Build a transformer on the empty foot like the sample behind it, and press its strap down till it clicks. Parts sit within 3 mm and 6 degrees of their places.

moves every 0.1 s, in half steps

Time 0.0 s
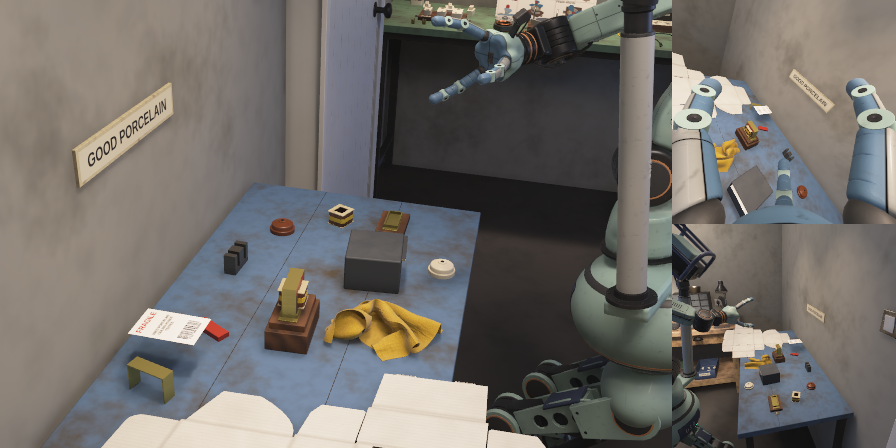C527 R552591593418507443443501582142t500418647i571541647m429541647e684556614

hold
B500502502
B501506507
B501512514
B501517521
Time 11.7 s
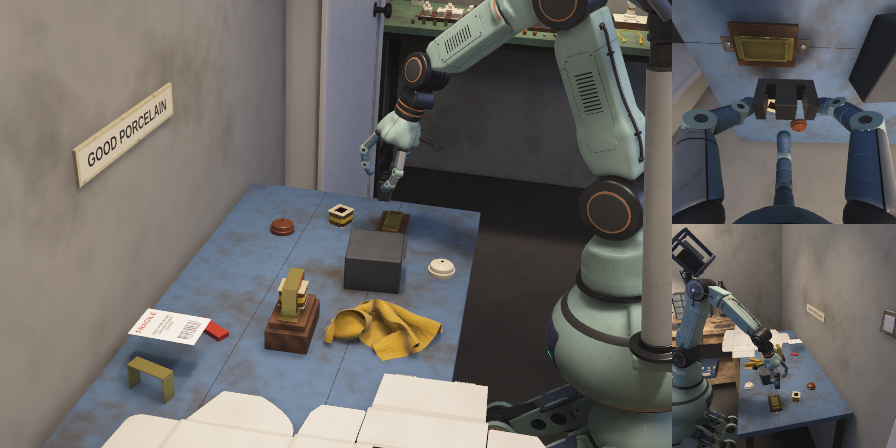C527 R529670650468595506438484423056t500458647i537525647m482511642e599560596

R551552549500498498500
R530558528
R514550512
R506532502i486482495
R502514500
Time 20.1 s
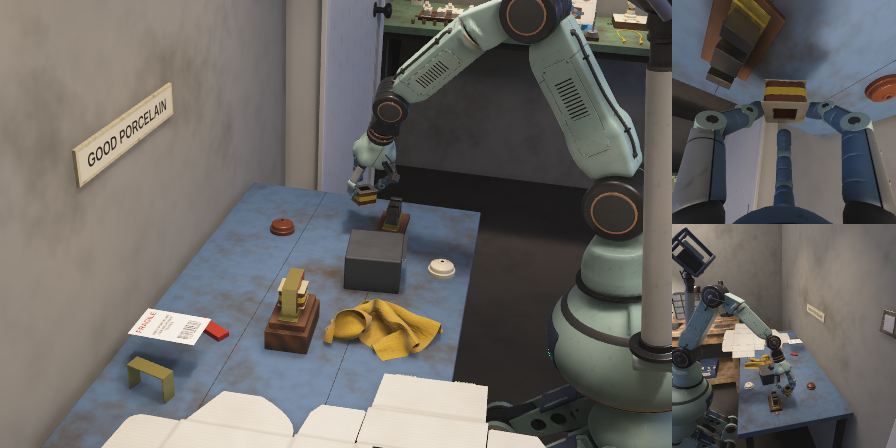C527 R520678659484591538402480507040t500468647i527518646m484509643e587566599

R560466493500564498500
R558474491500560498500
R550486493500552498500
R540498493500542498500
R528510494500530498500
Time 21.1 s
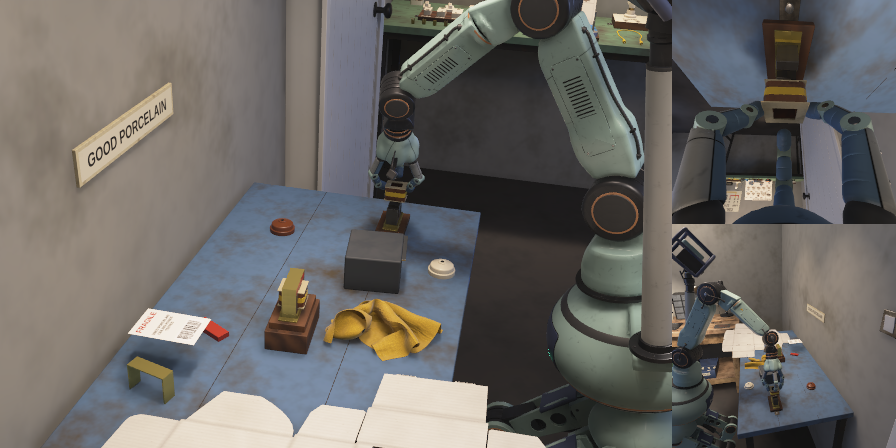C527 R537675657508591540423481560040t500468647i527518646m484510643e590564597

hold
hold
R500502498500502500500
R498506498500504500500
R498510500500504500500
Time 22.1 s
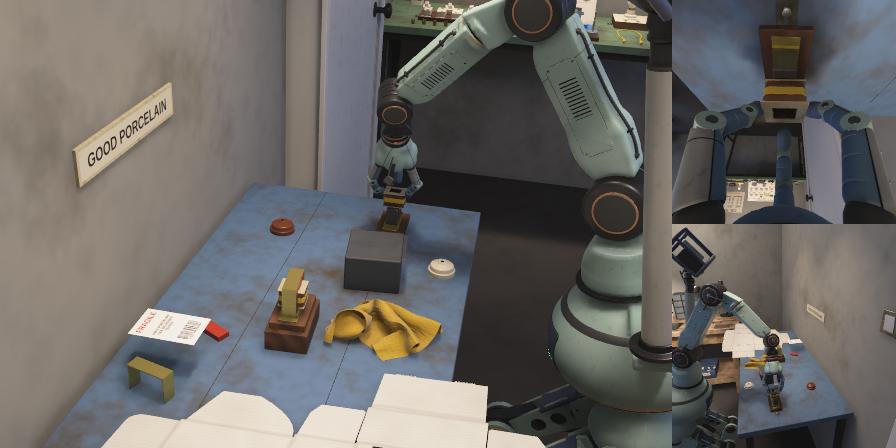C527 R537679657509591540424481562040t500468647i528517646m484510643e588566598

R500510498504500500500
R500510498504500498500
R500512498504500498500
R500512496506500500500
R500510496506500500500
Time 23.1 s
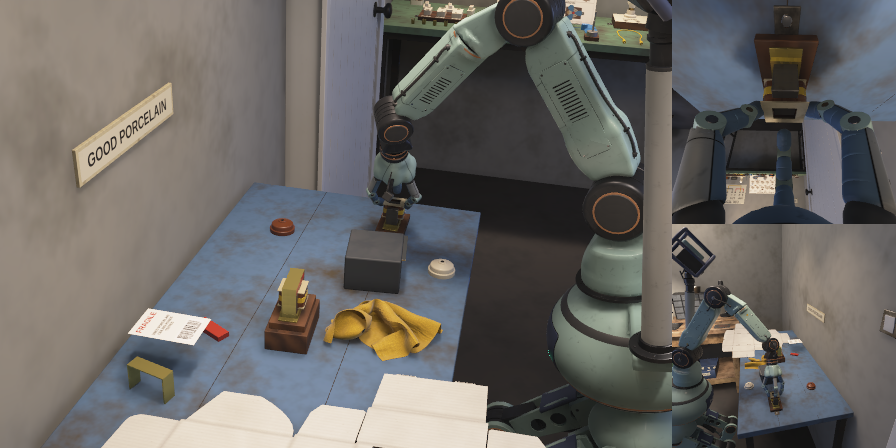C527 R537685656510589545424478561040t500468647i528517646m484510643e584568599

R500510500
R500506500
R500502500
hold
R500502500
Ri491491497
Rt500504499i497495499
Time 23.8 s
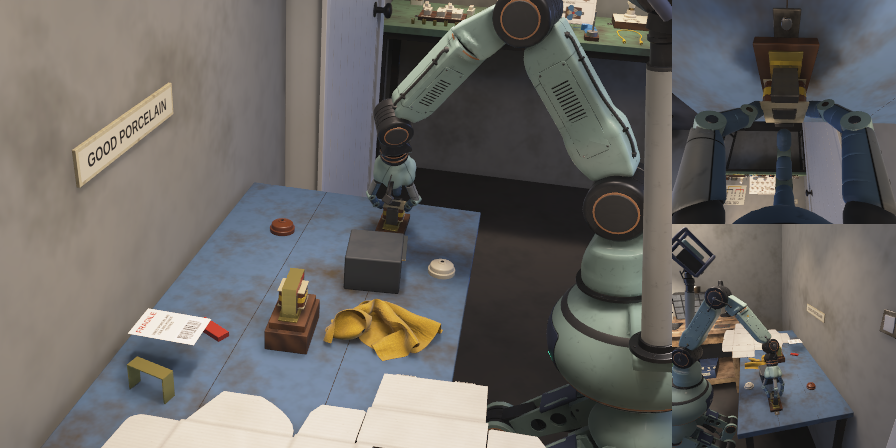C527 R537687656510589545424478561040t500468647i528517646m484510643e583569599

Rt500499500i501500500
R500500500t500497500i503500500m498501500
Rt500495500i504501500m496503500
Rt500487500i512505500m483510503
Ri513506500m481511503
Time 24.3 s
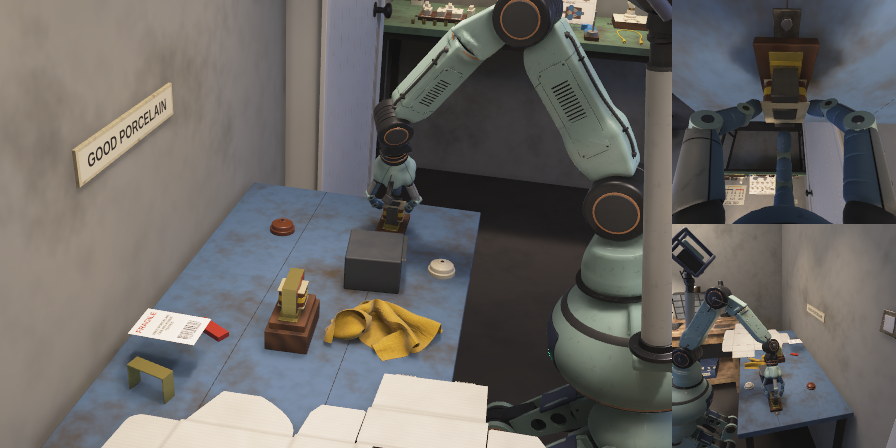C527 R537687656510589545424478561051t500462647i533520647m479512643e583569599

Rt500493500i507503500m483509503
Ri501500500
Rt500499500i499500500m494503501
R500492500t500489500i508505500m488507501
R500478500m489507500
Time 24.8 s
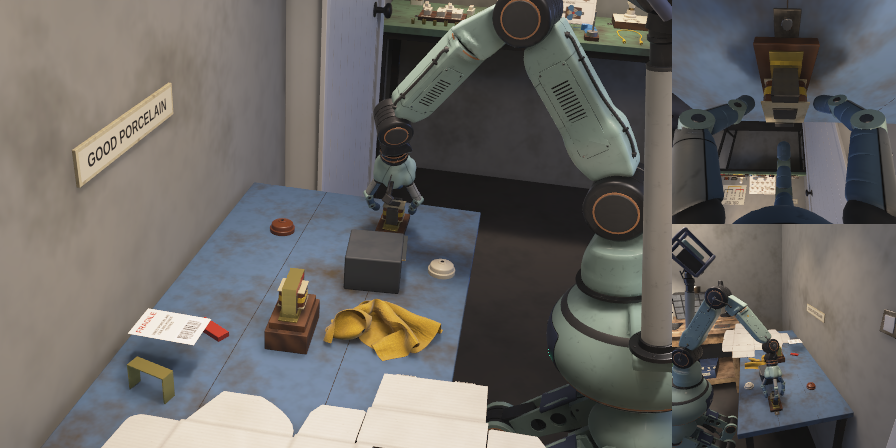C527 R537686656510589545424478561078t500453647i541524647m460523647e583568599

R500458500
R500440500
R500436500
R500438500
R500452500
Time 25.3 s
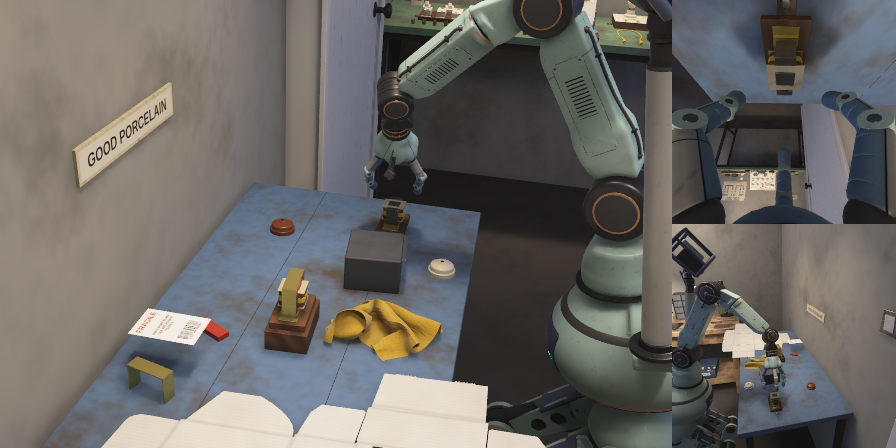C527 R537671656510589545424477561096t500444647i548528647m452528646e591563595

R500468500
R500484502
R500494502
hold
hold
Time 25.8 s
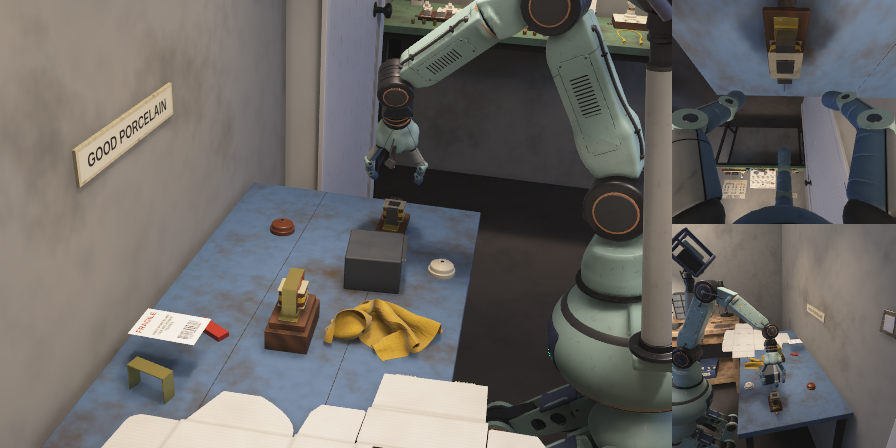C527 R537667656510589545424478561096t500444647i548528647m452528646e593562594

hold
B500502502
B502506507
B503513514
B504519520
R498500496 B506525525
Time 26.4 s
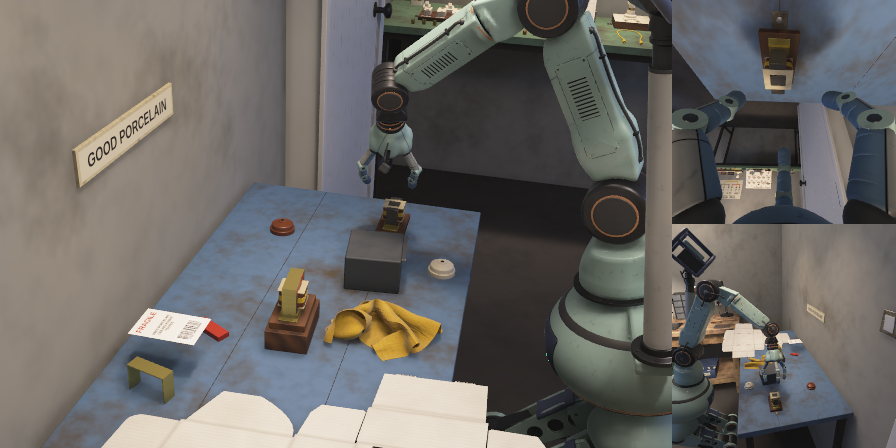C527 R532667648508589545422478558096t500444647i548528647m452528646e590562588

B507528530
B507532534
B507534536
B507534536
B507534536
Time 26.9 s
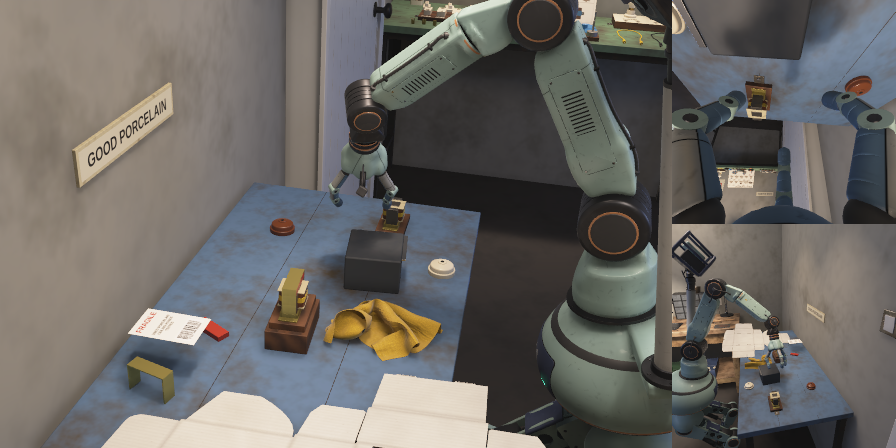C527 R516667619503589546415478547096t500444647i548528647m452528646e581562568

B507533534
B507530532
B506527528
B505523524
B504517519
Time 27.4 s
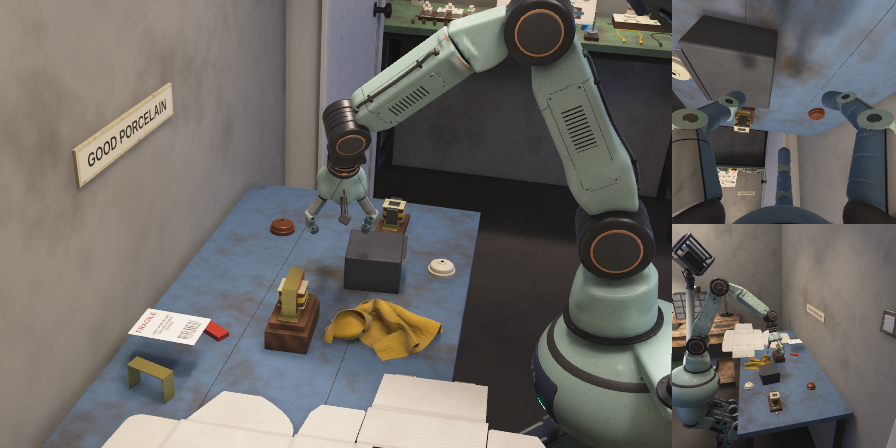C527 R505667592497589546410478537096t500444647i548528647m452528646e576562548

B503511513
B501506506
hold
hold
hold
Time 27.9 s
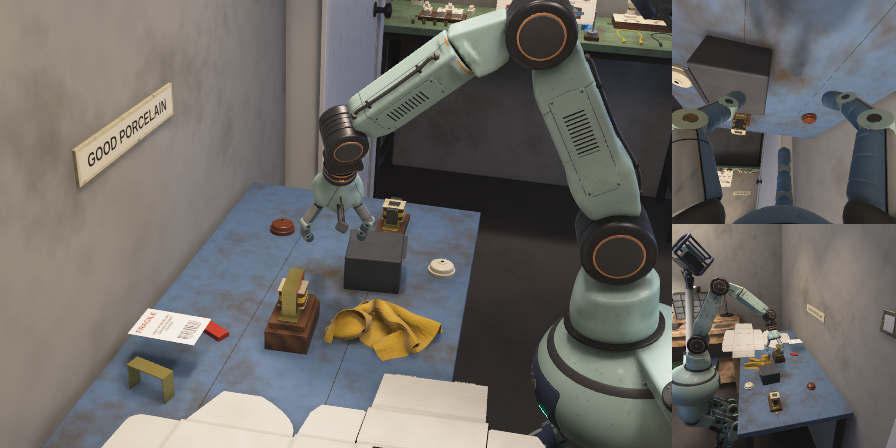C527 R503667586496589546409478535096t500444647i548528647m452528646e575562544

hold
hold
hold
R490498492498504499500
R476498484496512501500
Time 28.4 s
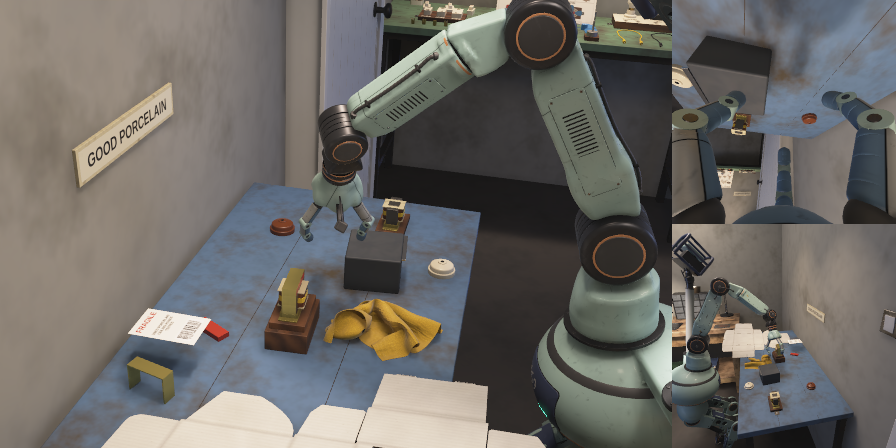C527 R502667586497589546410478536096t500444647i548528647m452528646e575562544

R456496473494520500500
R439494461492528499500
R427492453489532501500
R420490448489536503500
R419490446488538504500
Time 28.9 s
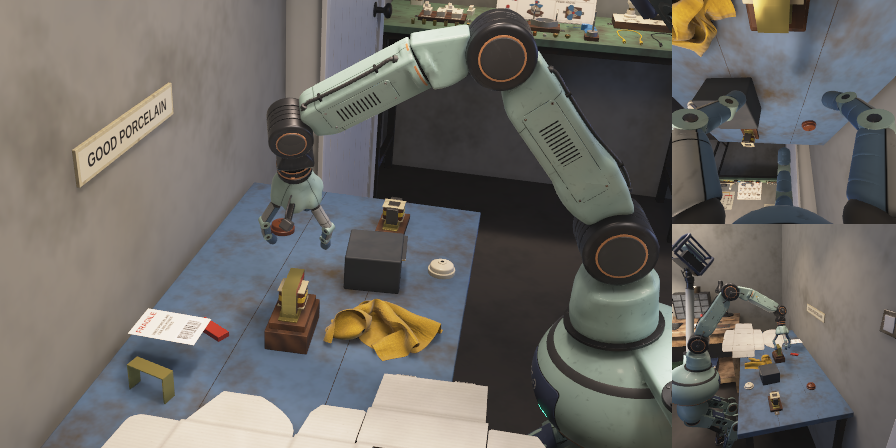C527 R486664574508592537423482561096t500444647i548528647m452528646e560572544

R420494444488538504500
R420498444488538504500
R419506446489536507500
R419524446489536507500
R427544448491534508500
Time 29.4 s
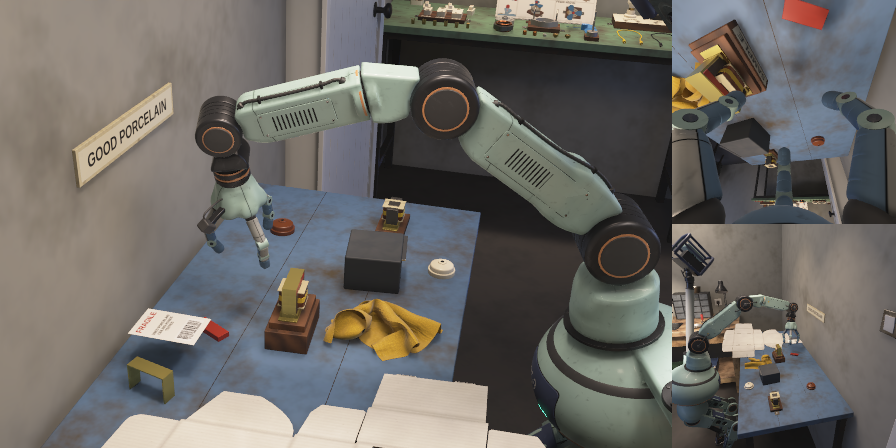C527 R464666558515596523451487586096t500444647i548528647m452528646e540592542

R439568456493528508500
R452584467494522506500
R470580482496514505500
R486572491499506504500
R495552496499502502500
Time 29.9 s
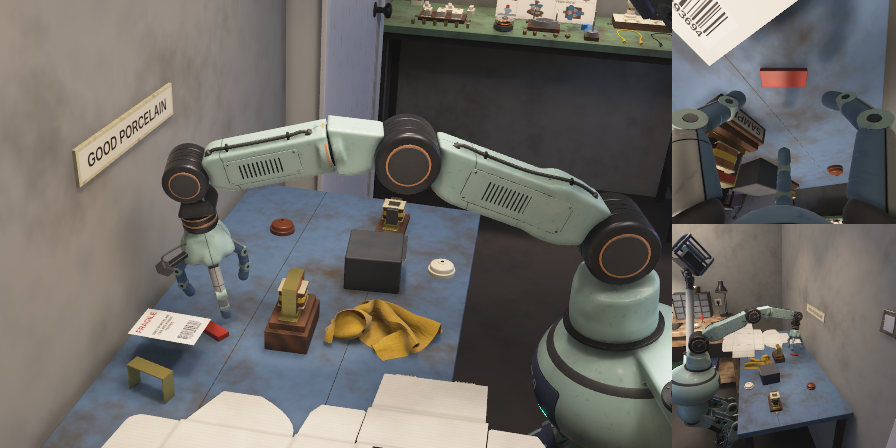C527 R453686550514598516468489594096t500444647i548528647m452528646e530612540

R498532499
R500518500
hold
hold
hold
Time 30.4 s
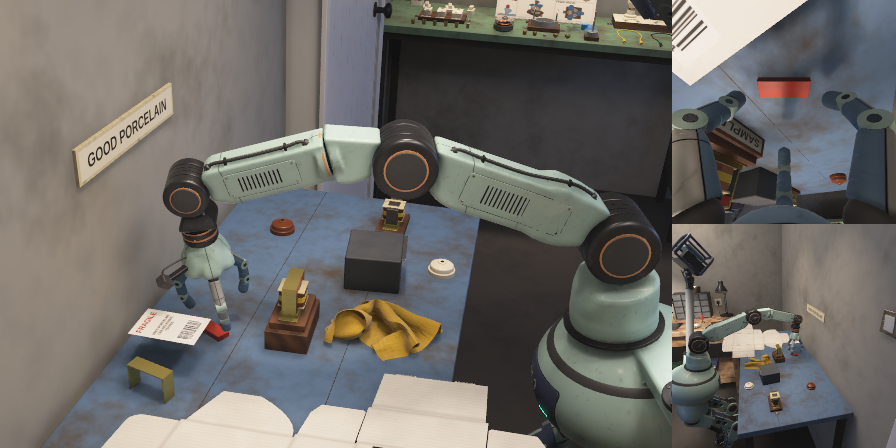C527 R453691550514598516468489594096t500444647i548528647m452528646e529614540

hold
hold
R498498499
hold
R498500499
hold
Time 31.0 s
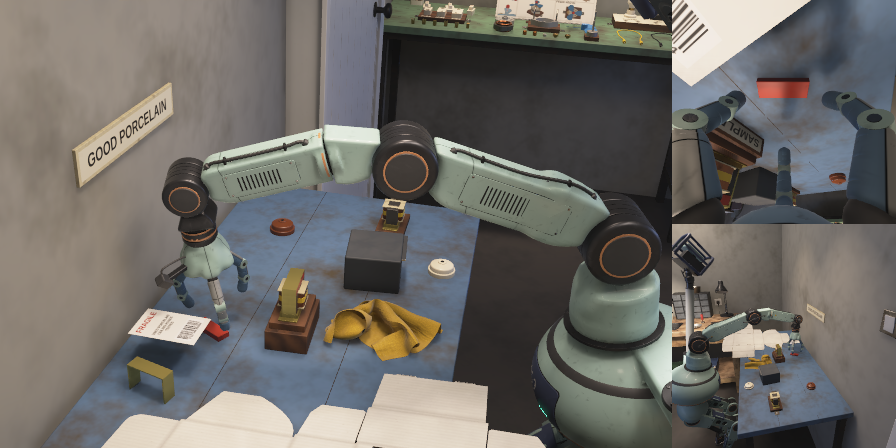C527 R452690550514598516468489594096t500444647i548528647m452528646e529614540

hold
R502508501t500501500i499499500m501499500
R502518501t500505500i494497500m506496500
R502528501t500501500i500499500m501499500
R500532500t500504500i495497500m505497500
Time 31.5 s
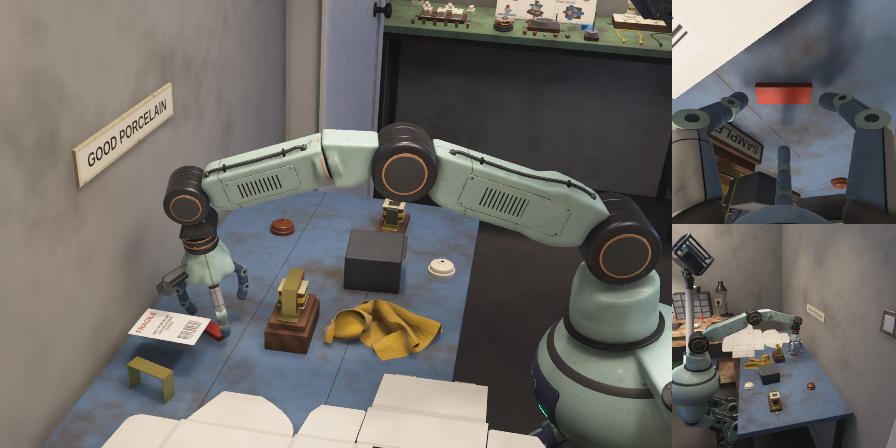C527 R453695550514598516468489594090t500447647i545526647m455526646e529615540

R500528500t500499500i502501500m498501500
R500520500i501501500
Rm498501500
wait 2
R500502500t500505500i495497500m505497500
R500504500t500511500i490494500m511494500
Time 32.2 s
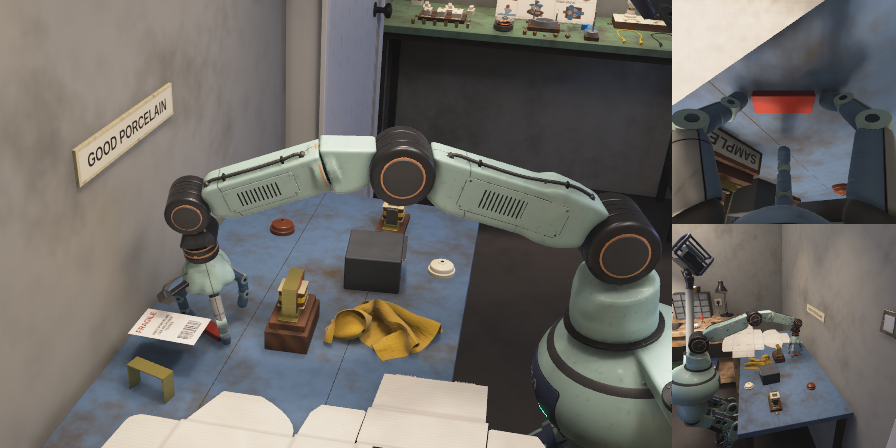C527 R453698550514598516468489594090t500447647i545526647m454526647e528617540

R500504500498502499500t500511500i490494500
Rt500512500i490494500m510494500
R502504501500500500500t500499500i500499500m510494500
R502506501i501500500m510494500
Rt500504499i495496499m502499499
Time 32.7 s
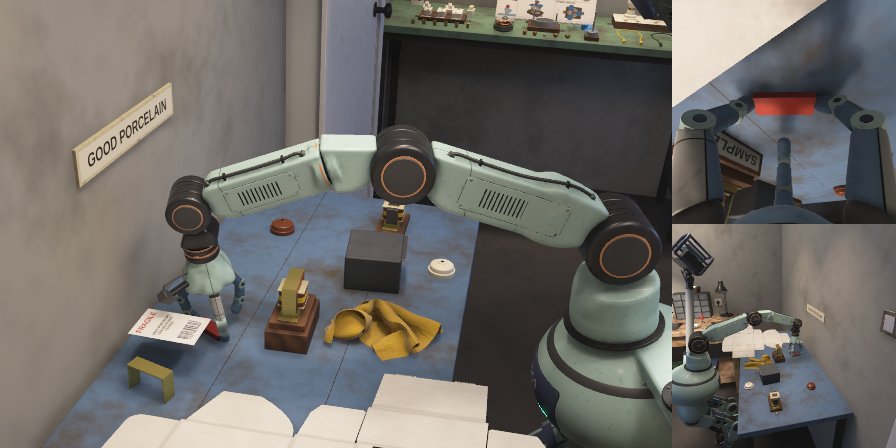C527 R453699550513598515468490594068t500455647i539524647m470517647e528616540

R499508502t500509498i490494498m503498498
Rt500512498i487492498m505497497
Rt500511498i488491498
R501506503t500511498i488489498m505497499
Ri490488498
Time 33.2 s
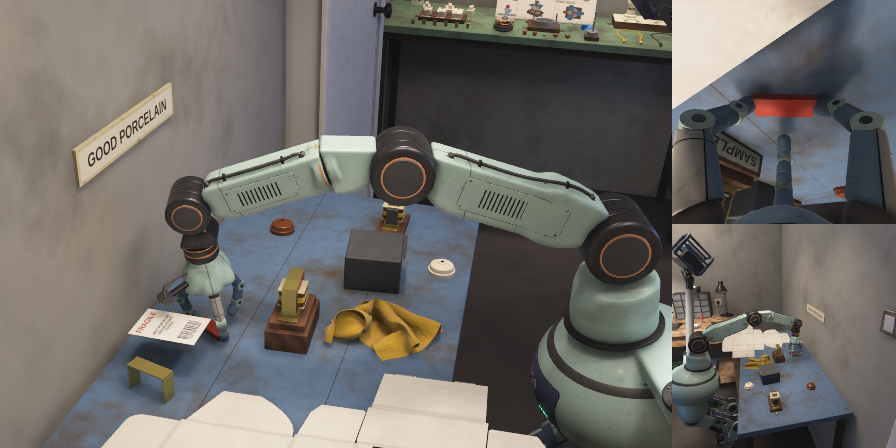C527 R453699549513598515468490594060t500457646i536525646m476514644e528617540

R501502503
R503488503
R504468506503498499500
R508434513500492500500
R518412527500486500500i491487498
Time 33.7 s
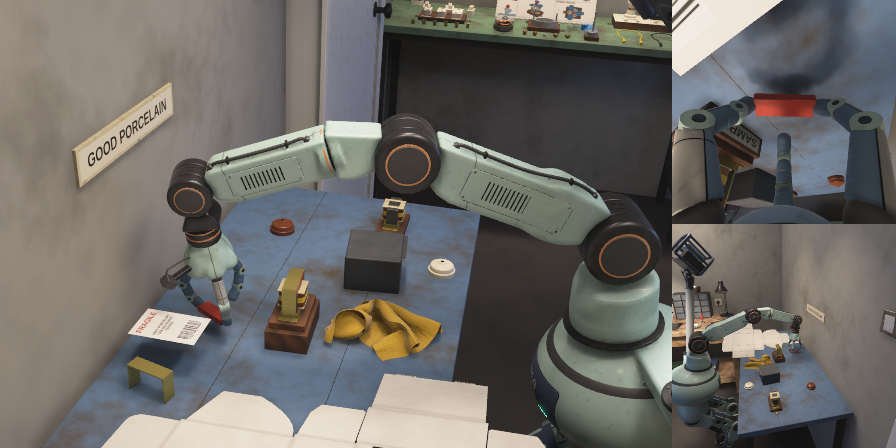C527 R454689552513598516464490593059t500457646i536525646m477513644e530612541

R533412547500476500500
R545422561500468500500
R552438572500462500500
R556454578500458500500i491486497
R559466583501454498500
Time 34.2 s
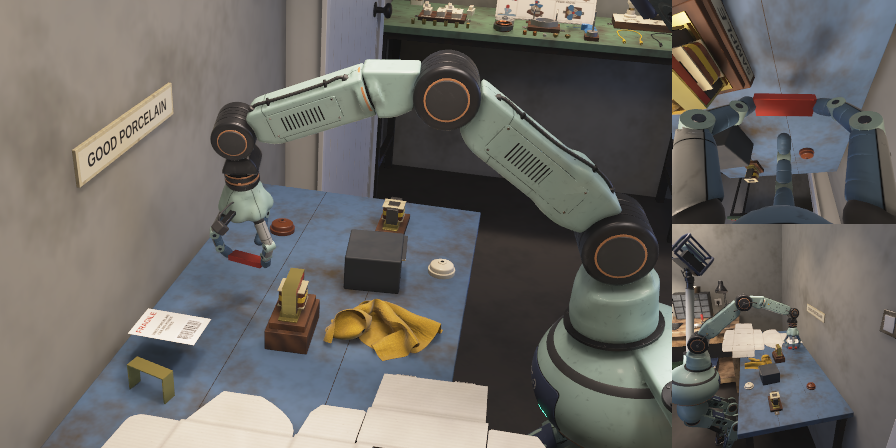C527 R467672571506598519435490575060t500457646i537524647m477513644e544587547

R559478583501454498500
R558486585500454500500
R558492580500456500500
R559496581500454500500
R561500582501454498500
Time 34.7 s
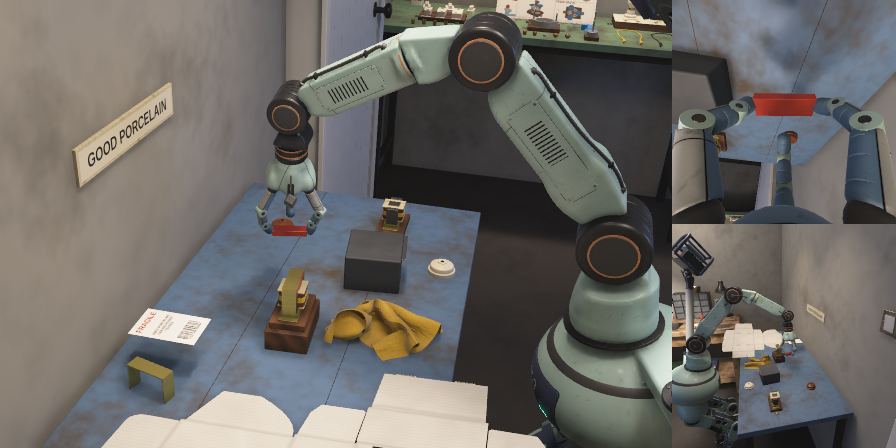C527 R483669594497598520409489540060t500457646i537524647m477513644e558574554

R559502581501454498500
R559506581500452500500
R558508578500454500500
R559508577501454498500
R561510577501454498500i492486497
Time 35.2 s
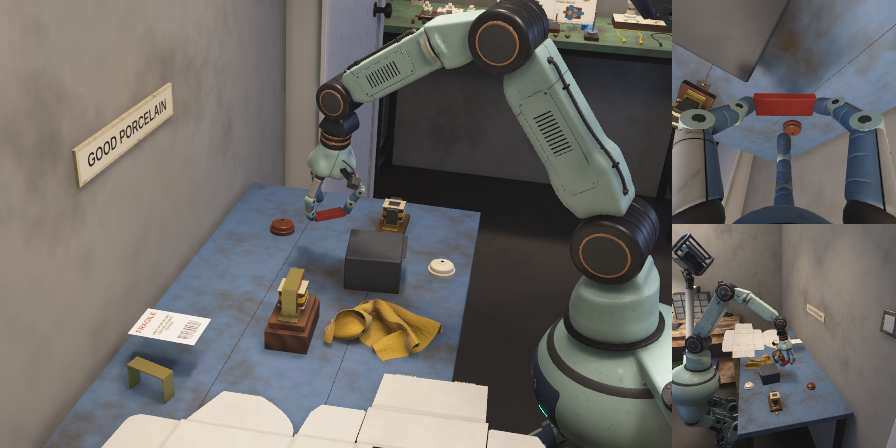C527 R500671616490598517401490497060t500457646i537524647m477513644e568569561

R561510577500454500500
R563510578500454500500
R563512576501454498500
R561512575503454499500
R561512575503454499500
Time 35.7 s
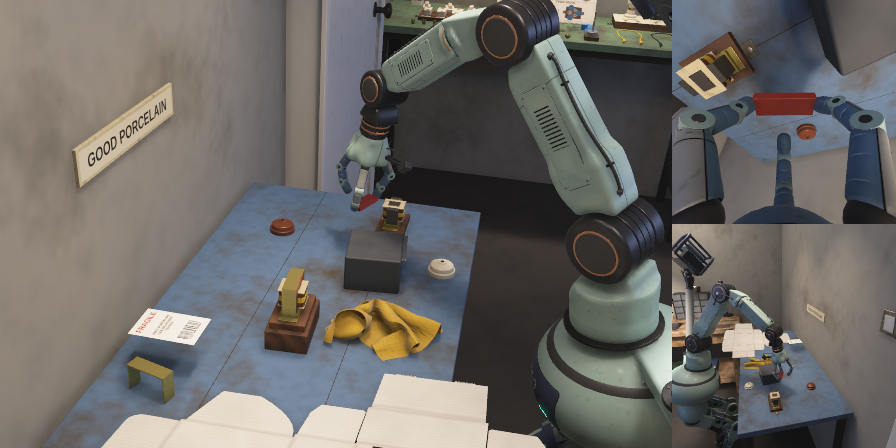C527 R516675637483598511411490456060t500457646i538523647m477513644e573569571

R560514573500454500500
R561516571500454500500
R553516562501460498500
R541514547503470499500
R530514531503480499500
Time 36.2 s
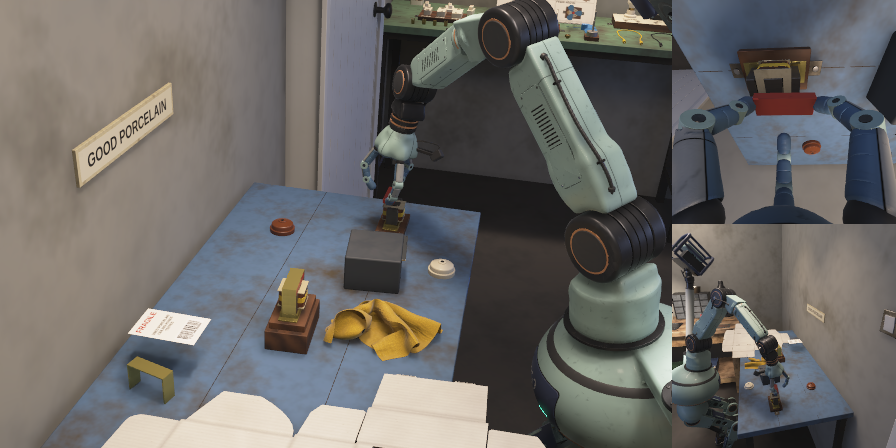C527 R530679653481598505432490427060t500457646i538523647m477513644e576573583

R519512519500486500500
R508508509
R501502503
hold
hold
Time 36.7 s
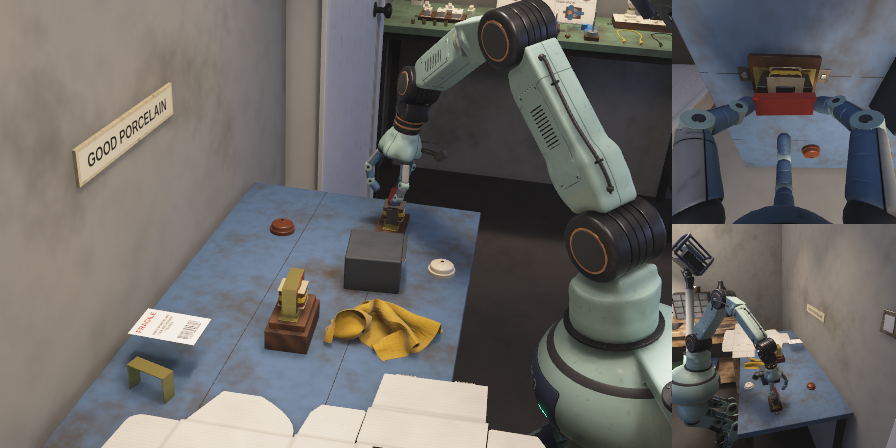C527 R532681655481598504436490424060t500457646i538523647m477513644e577574586

R500502500500502500500
R500506500501506504500
R500508500500506506500
R502508501
R500510500
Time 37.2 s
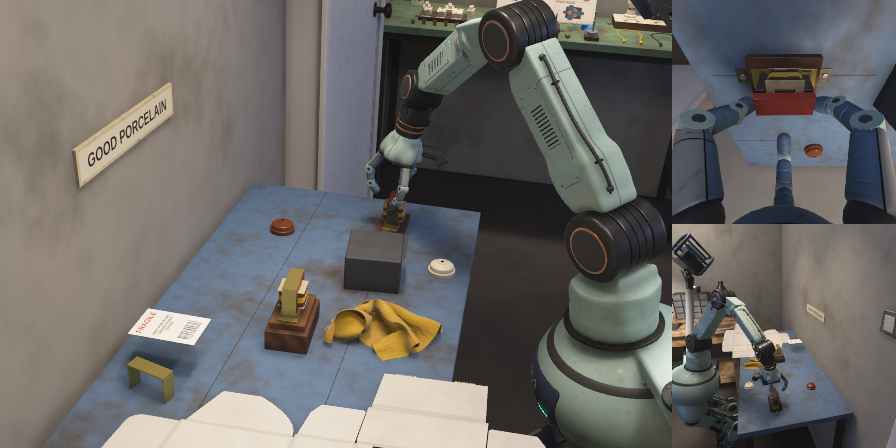C527 R532683655478597504434488426060t500457646i538523647m477513644e577575586

R500508500
R500506500
hold
hold
R500500500t500509499i490491498
Rt500504500i496495499
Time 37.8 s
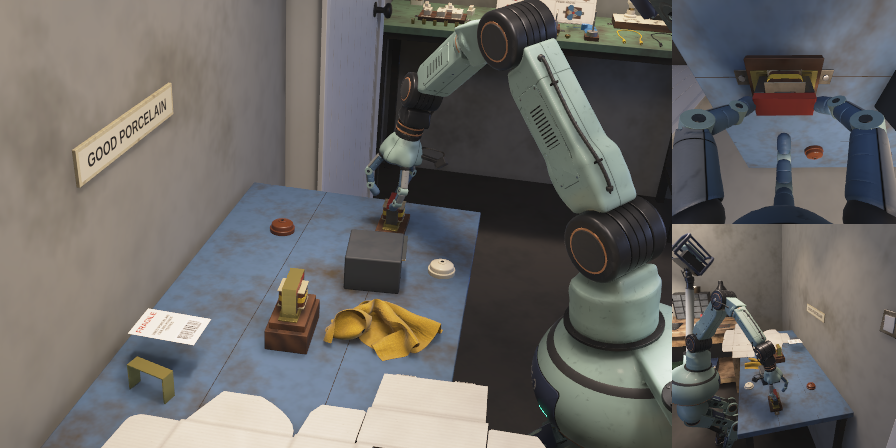C527 R532684655478597504434488426060t500457646i538523647m477513644e577575587

Rt500499500i501500500m499500500
Rt500497500i503501500m497502500
Rt500495499i505502500m495503500
Rt500486500i513506500m479512502
Rt500487500i513506500m478513502
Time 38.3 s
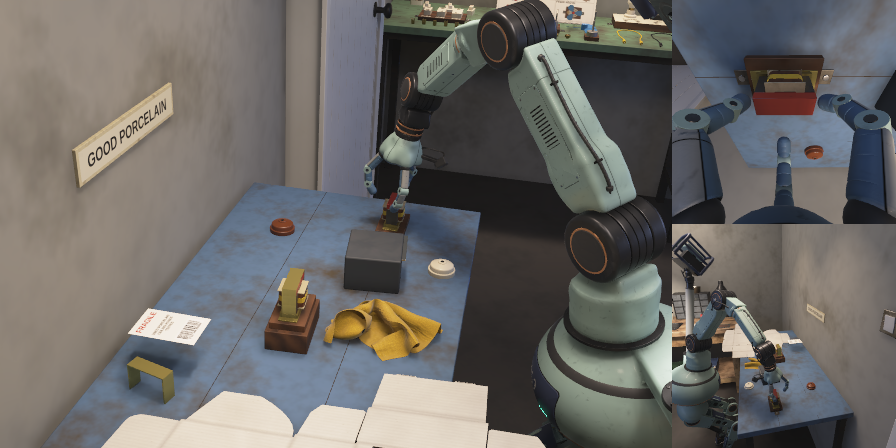C527 R532684655478597504434488426081t500447646i546528647m467519645e577575587

Rt500493500i507503500m481511502
Ri501500500m489506501
R500496500t500499500i501500500m493504500
R497484495m495503500
R492468487500498500500
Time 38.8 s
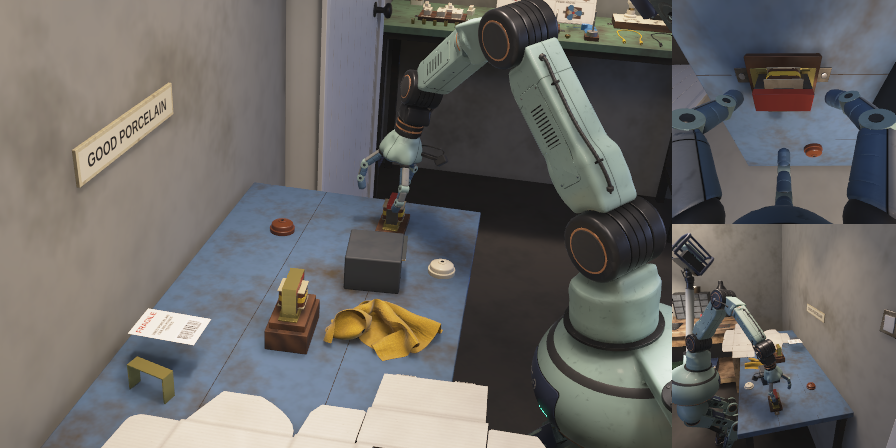C527 R531681654478597504434488426101t500441646i551530647m450529647e577574586

R476454465500492500500t500499500
R459446440502488501500
R445452418504484501500
R435462404504482501500
R430470399504480501500
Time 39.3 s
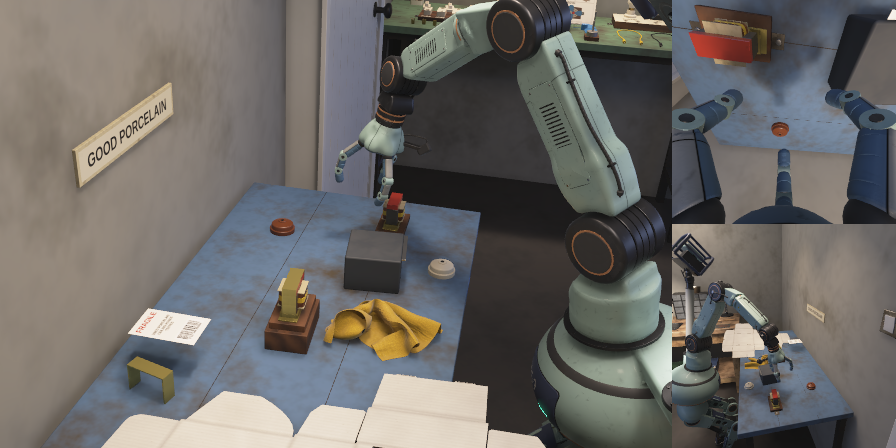C527 R518669634477597504444490417103t500441646i551530647m449530647e577567572

R432476399503480503500
R431482397503480503500
R433486397503480503500
R431486397503480503500
R432490395501478503500
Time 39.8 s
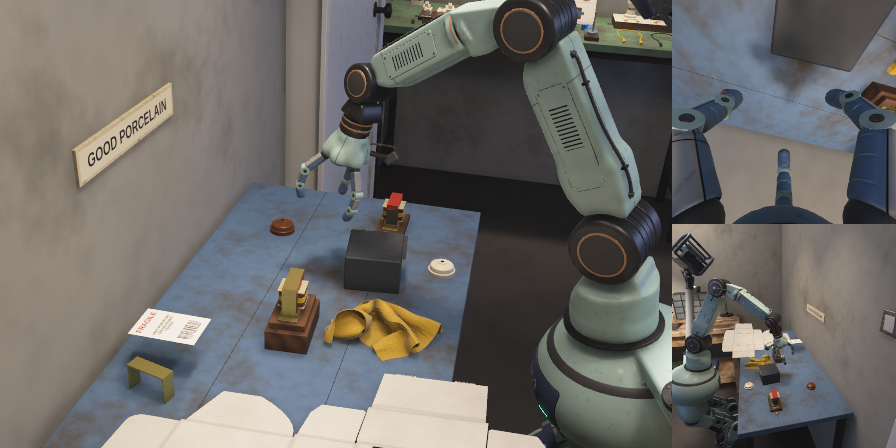C527 R499664605474596504461493408103t500441646i551530647m449530647e577563558

R433492398501480503500
R431494397503480503500
R431494397503480505500
R432496395503478505500
R433498397501480503500
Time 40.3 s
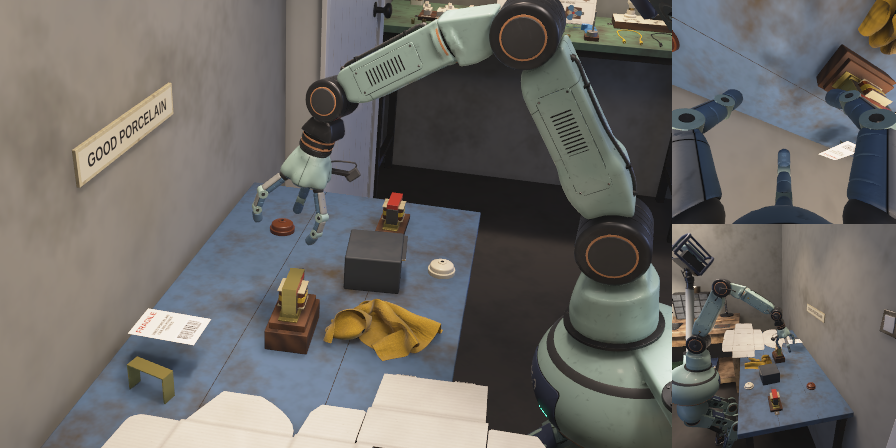C527 R480663576471596501480495402103t500441646i551530647m449530647e572564550

R431498397501480504500
R433498397503480505500
R434500396503480505500
R432502399501480504500
R431504397501480504500
